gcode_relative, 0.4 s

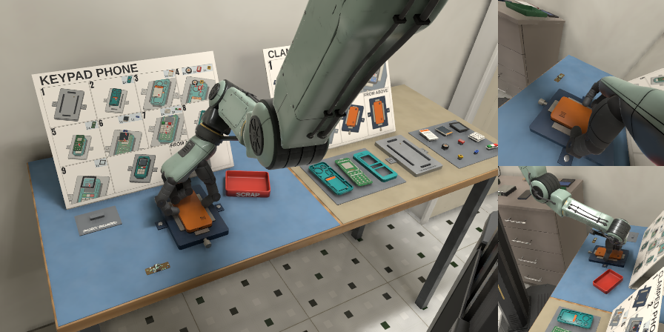R 456 -169 21, -22 11 -97, 48 88 -1, 32, tips 24 21 131, 23 91 130, 8 54 76, -14 52 68. Camera -8 363 682, 41 -69 -60, -83 -56 7

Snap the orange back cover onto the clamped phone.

G91 G1 X0.0 Y-0.1 Z11.5 A0.0 B0.0 C0.0 S16.9
